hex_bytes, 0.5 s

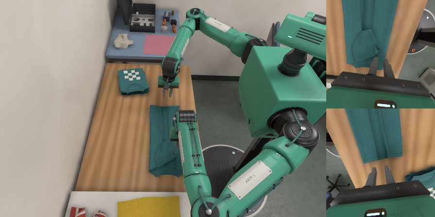R 69 888 861, 0 100 -1, -100 0 -1, 24. L 128 897 535, 1 100 -1, 100 -1 0, 18. Base. Camera 999, 4 76 65, 100 -5 0

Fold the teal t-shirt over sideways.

800800800800800800C7485D6C79078057FE801E65800800800
